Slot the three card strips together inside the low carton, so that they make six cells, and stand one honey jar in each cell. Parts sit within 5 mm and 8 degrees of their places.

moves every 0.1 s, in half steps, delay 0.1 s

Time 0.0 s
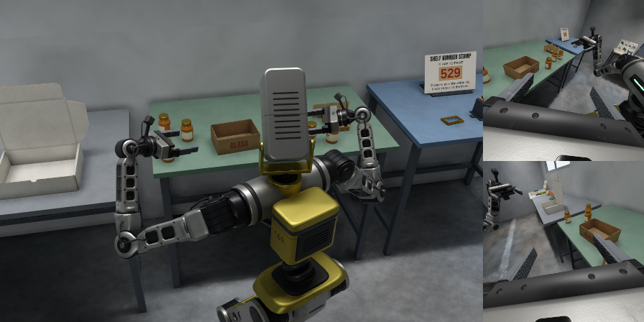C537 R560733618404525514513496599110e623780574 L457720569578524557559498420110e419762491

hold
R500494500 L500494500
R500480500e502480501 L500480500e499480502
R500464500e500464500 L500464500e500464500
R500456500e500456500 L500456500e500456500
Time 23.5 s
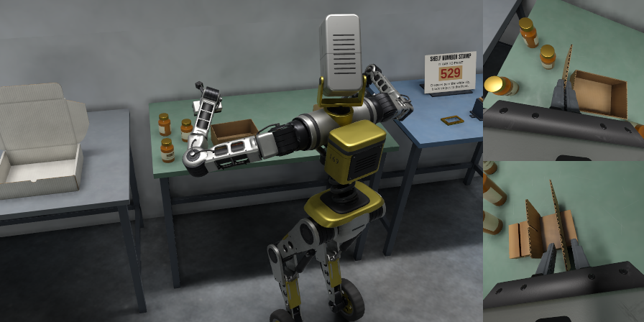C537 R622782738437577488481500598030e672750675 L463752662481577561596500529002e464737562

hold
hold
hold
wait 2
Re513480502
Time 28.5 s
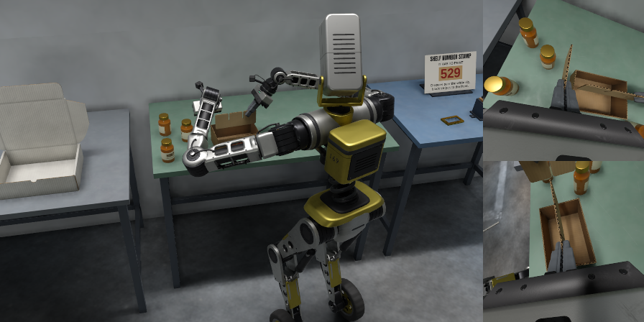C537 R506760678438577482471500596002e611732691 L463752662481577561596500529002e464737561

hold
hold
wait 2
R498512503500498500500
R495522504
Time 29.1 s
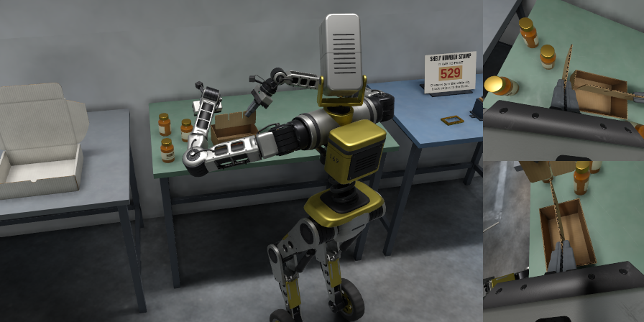C537 R506760678438577482471500596002e611732691 L463752662481577561596500529002e464737561

R496526502
R498524499
R498528499
R500534500 L504500501
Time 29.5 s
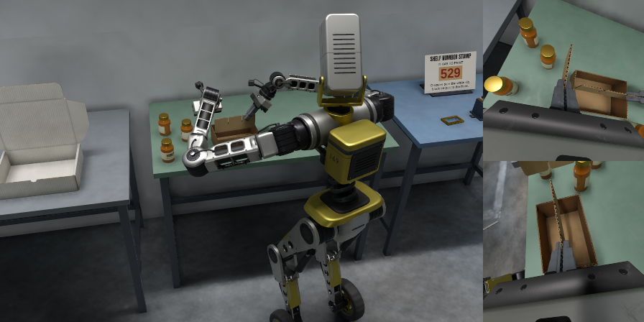C537 R506766678438576481471500596002e611735690 L463752662481577561596500529002e464737561

R500548500 L523502508
R502556501 L548506515
R500554500 L570508521
R500544500 L582508525
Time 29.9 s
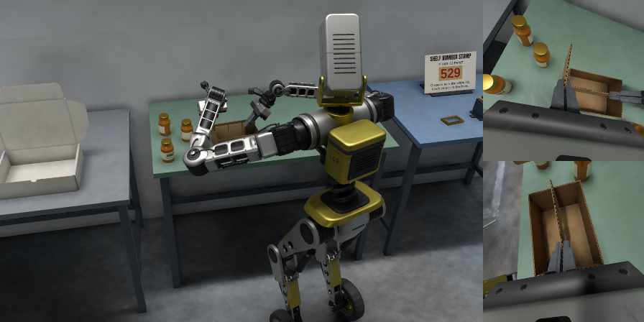C537 R506776678438577481471500596002e612740689 L469753664481577561596500529002e464738564

R501532498 L586512525502500501500
R500522500 L578518523
R500512500 L550530516
L522536507
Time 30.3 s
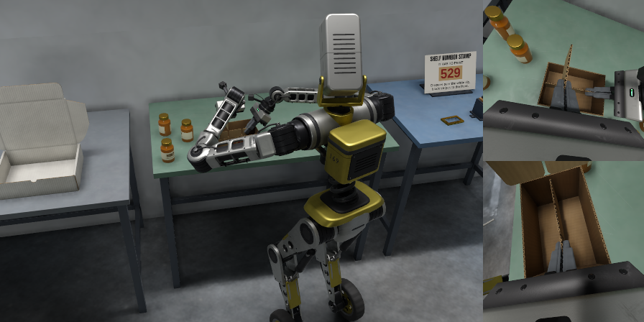C537 R506783678438577481471500596002e612743688 L487756669481576562596500529002e467743575

L504528501
hold
hold
R500504500
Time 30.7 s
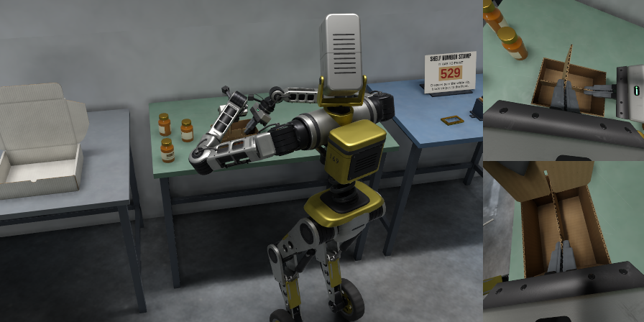C537 R506783678438577481471500596002e612743688 L488761669481576562596500529002e468746576

hold
L499500502
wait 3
L501508498
L502518497498500499500
L502522497
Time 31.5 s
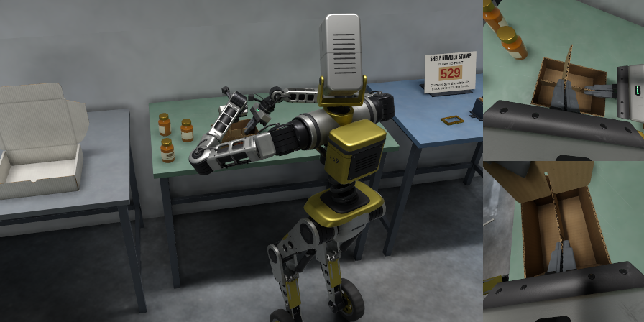C537 R506783678438577481471500596002e612743688 L488762669481576562596500529002e468746576

L501520498
L500518500
L500516500
L499516502
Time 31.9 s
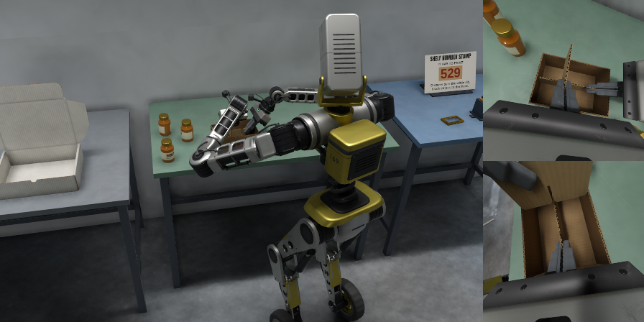C537 R506783678438577481471500596002e612743688 L488766669481577561596500529002e468748574

L499514502
L500508500
hold
hold
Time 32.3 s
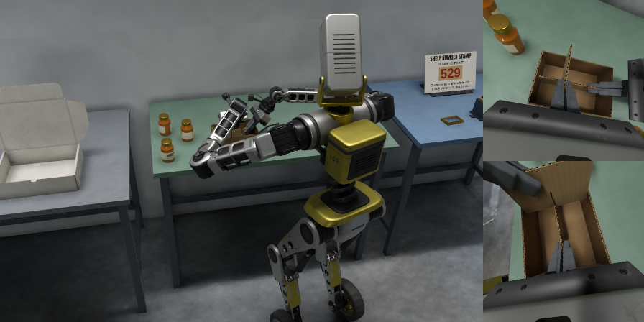C537 R506783678438577481471500596002e612743688 L488768669481577561596500529002e469748573

hold
R500504500500500500511 L500512500
L500524500
L500530500
L500526500
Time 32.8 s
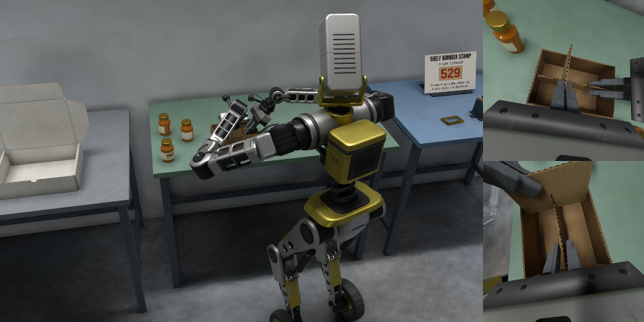C537 R506783678439577481471500596013e612743688 L488771669481577561596500529002e469749573

L500520500
L500516500
L500512500
L498512499
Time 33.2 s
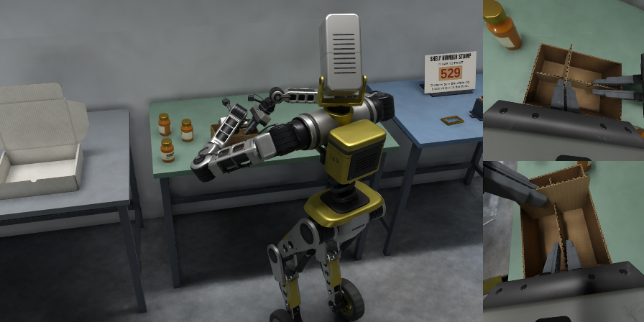C537 R506783678438577481471500596013e612743688 L488775669481577562596500529002e470751571

hold
hold
hold
R500500500500500500517 L502510501
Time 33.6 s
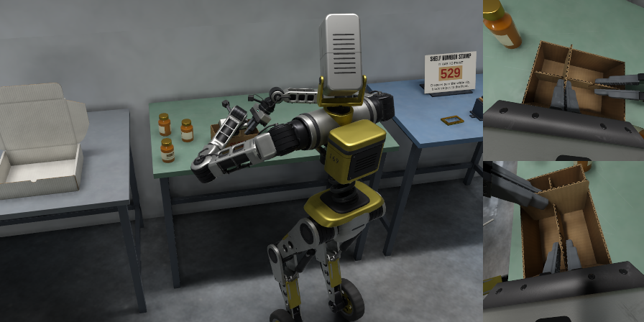C537 R506783678438577481471500596013e612743688 L488777669481577561596500529002e470751571

R502496501 L502522501
R509472504 L500528500
R520446506 L500524500
R532430509 L500518500
